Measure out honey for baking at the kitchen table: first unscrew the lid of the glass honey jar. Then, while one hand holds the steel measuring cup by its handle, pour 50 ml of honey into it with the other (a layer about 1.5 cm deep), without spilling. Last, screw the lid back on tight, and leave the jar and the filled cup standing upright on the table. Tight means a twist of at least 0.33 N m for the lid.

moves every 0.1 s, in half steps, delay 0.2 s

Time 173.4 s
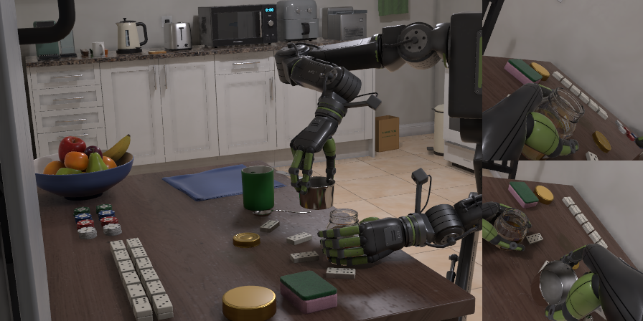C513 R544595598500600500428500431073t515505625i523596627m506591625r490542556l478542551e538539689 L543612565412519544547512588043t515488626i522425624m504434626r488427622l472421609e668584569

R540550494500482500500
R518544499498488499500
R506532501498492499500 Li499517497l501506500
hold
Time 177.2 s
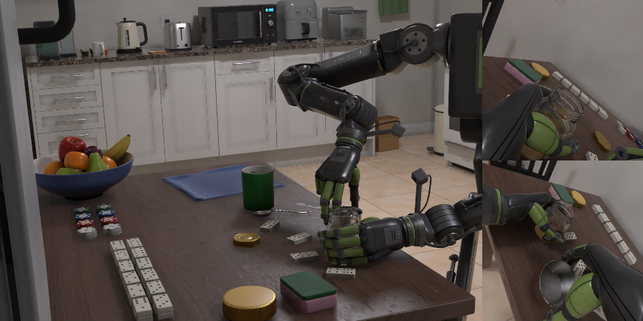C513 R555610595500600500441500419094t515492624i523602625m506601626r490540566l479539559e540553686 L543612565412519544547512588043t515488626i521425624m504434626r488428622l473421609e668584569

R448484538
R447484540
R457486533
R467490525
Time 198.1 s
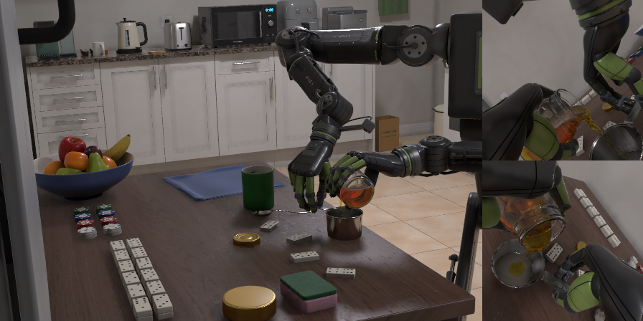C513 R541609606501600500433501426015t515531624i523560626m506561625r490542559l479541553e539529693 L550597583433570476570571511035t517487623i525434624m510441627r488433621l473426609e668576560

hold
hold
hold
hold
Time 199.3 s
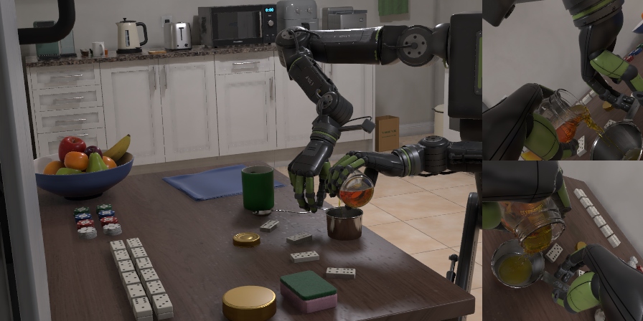C513 R541609606501600500433501426015t515531624i523560626m506561625r490542559l479541553e539529693 L550597583434570473571570508035t517487623i525434624m510441627r488433621l473426609e667576560

hold
hold
hold
hold
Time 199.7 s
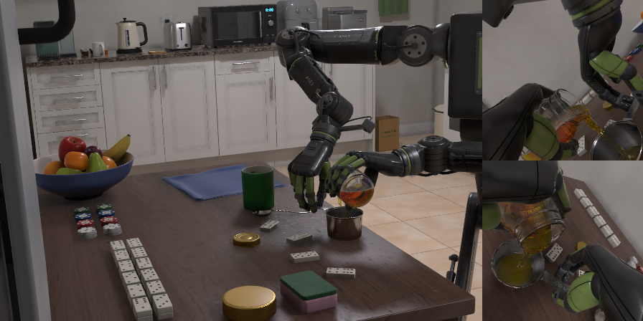C513 R541609606501600500433501426015t515531624i523560626m506561625r490542559l479541553e539529693 L550597583434570472571570507035t517487623i525434624m510441627r488433621l473426609e668576560

hold
hold
hold
Rt499505499m500498500 L502496501498500499500
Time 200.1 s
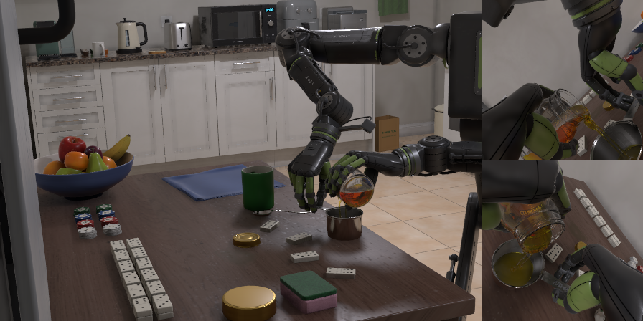C513 R541609606501600500433501426015t515531624i523560626m506561625r490542559l479541553e539529693 L550597583434570472571570507035t517487623i525434624m510441627r488433621l473426609e668576560

L502496501494500499500
hold
hold
hold
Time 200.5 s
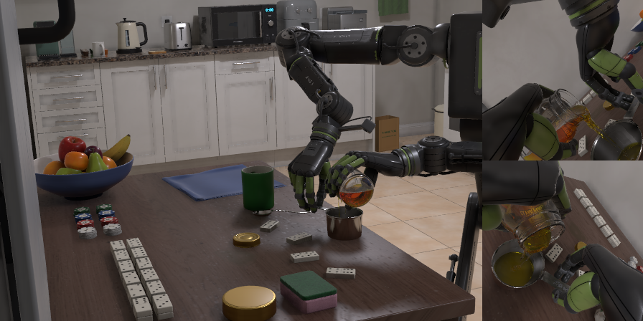C513 R541609606501600500433501426015t514530624i523560626m506561626r490542559l479541553e539529693 L550597583434569471571570506035t517487623i525434624m510441627r488433621l473426609e667576561

L504494502
hold
hold
hold
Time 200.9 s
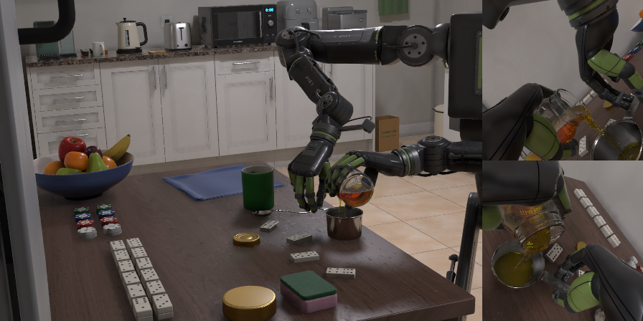C513 R541609606501600500433501426015t514530624i523560626m506561626r490542559l479541553e539529693 L550596583434569471571570506035t517487623i525434624m510441627r488433621l473426609e667576561

hold
L502496501498500499500
Rt501506499m500498499 L502496501496500498500
L504496502
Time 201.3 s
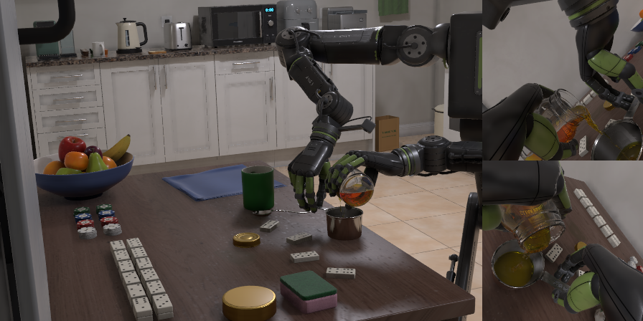C513 R541609606501600500433501426015t514530624i523560626m506561626r490542559l479541553e539529693 L550596583434569470571570506035t517487623i525434624m510441627r488433621l473426609e667576560

hold
hold
hold
hold
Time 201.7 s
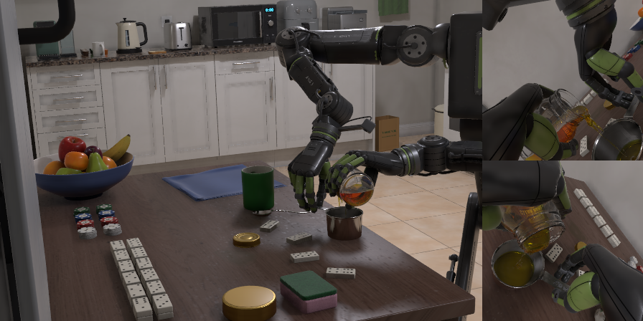C513 R541609606501600500433501426015t515531624i523560626m506561626r490542559l479541553e539529693 L550596583434569469571570504035t517487623i525434624m510441627r488433621l473426609e667576560

hold
hold
hold
hold
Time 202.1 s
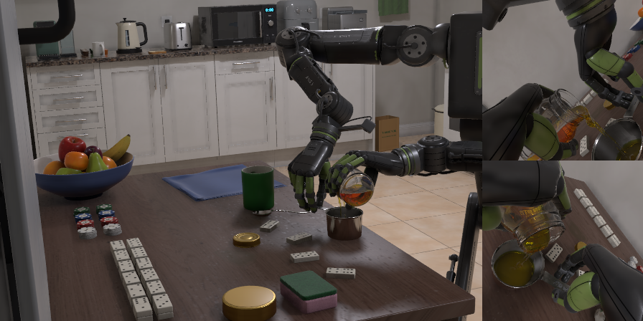C513 R541609606501600500433501426015t515531624i523560626m506561626r490542559l479541553e539529693 L550596583434569469571570504035t517487623i525434624m510441627r488433621l473426609e667576560

hold
hold
L503496499512500503500
L503496499522500505500
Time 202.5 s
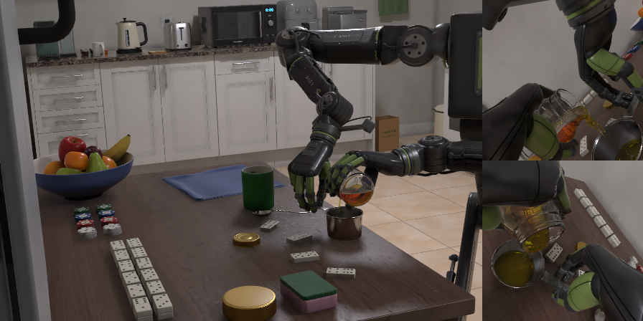C513 R541609606501600500433501426015t515531624i523560626m506561626r490542559l479541553e539529693 L550596583434569469571570505035t517487623i525434624m510441627r488433621l473426609e667576560

L503498497526500505500
L505498498528500506500
L503496499528500506500
L502494501524500504500
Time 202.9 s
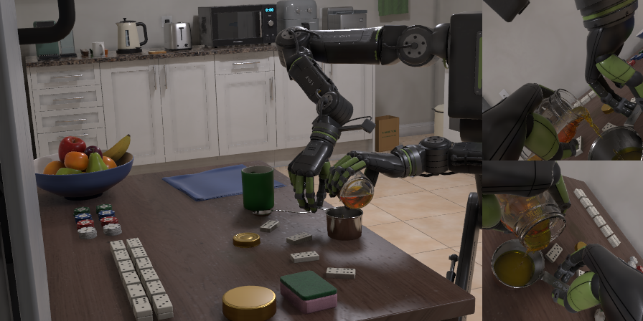C513 R541609606501600500433501426015t515531624i523560626m506561626r490542559l479541553e539529693 L550597583432571481569571516035t517487623i525434624m510441627r488433621l473426609e669578561

L504496502516500503500
hold
hold
hold
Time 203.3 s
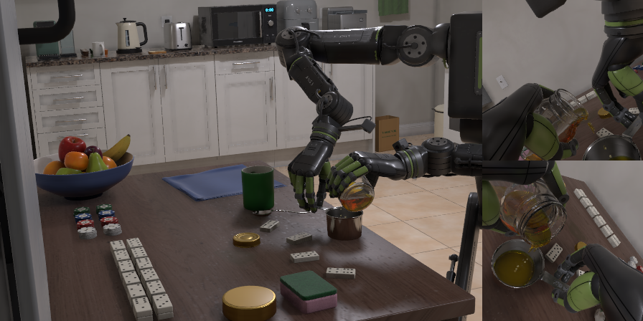C513 R541609606501600500433501426015t515531624i523560626m506561626r490542559l479541553e539529693 L550597583430571491567569527035t517487623i525434624m510441627r488433621l473426609e671580562

hold
hold
hold
hold
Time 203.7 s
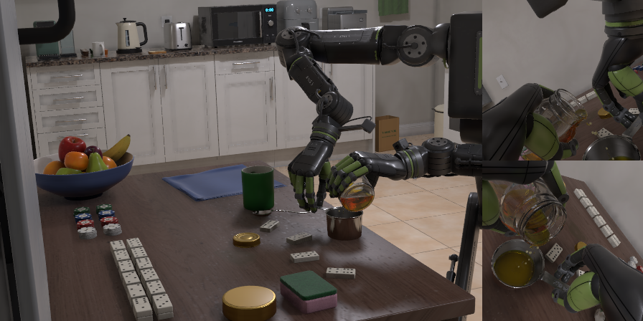C513 R541609606501600500433501426015t515531624i523560626m506561626r490542559l479541553e539529693 L550597583430571491567570527035t517487623i525434624m510441627r488433621l473426609e671580562

hold
hold
hold
hold
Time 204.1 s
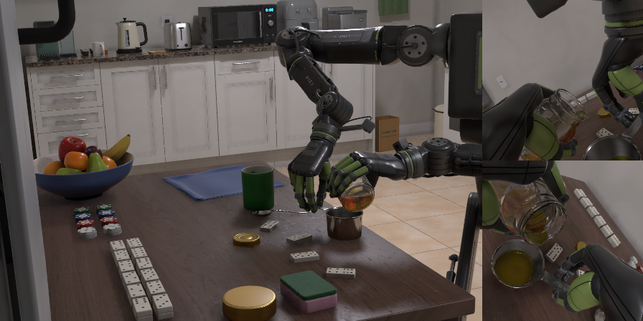C513 R541609606501600500433501426015t515531624i523560626m506561626r490542559l479541553e539529693 L550597583430571491567570527035t517487623i525434624m510441627r488433621l473426609e671580562

hold
hold
hold
hold
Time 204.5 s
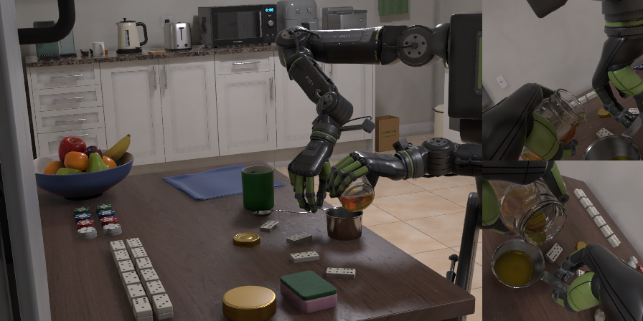C513 R541609606501600500433501426015t515531624i523560626m506561626r490542559l479541553e539529693 L550597583430571491567570527035t517487623i525434624m510441627r488433621l473426609e671580562

hold
hold
hold
hold
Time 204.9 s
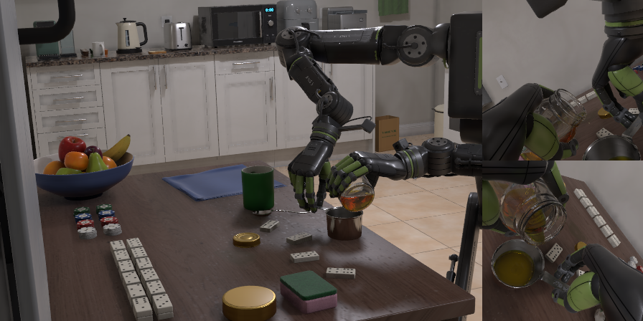C513 R541609606501600500433501426015t515531624i523560626m506561626r490542559l479541553e539529693 L550597583430571491567570527035t517487623i525434624m510441627r488433621l473426609e671580562

hold
hold
hold
hold
